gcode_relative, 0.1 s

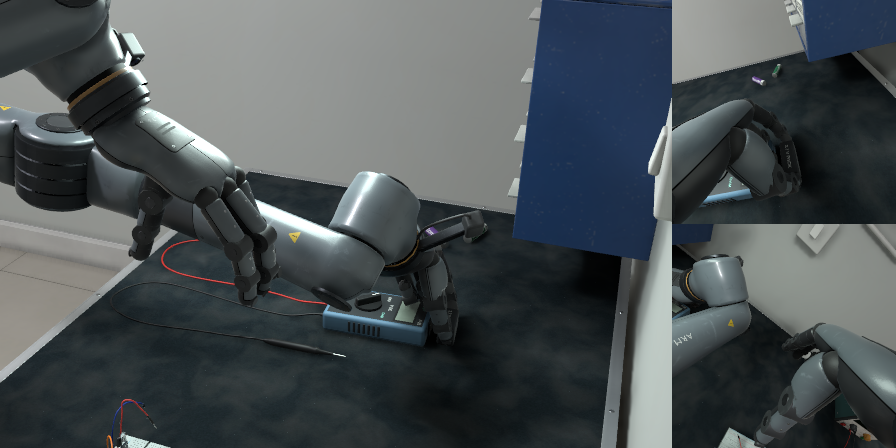R 624 96 219, 0 0 -100, 100 0 0, 96, tips 17 -13 122, 29 106 123, 6 107 125, -18 107 121. L 782 376 24, 36 6 -93, 28 -96 5, 24, tips 15 -18 123, 26 -74 124, 6 -44 67, -13 -41 59. Camera 934 -429 559, -30 84 -45, 94 34 1

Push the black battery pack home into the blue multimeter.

T2 G91 G1 X-1.0 Y-0.2 Z-0.3 A0.3 B0.6 C0.0 S9.7
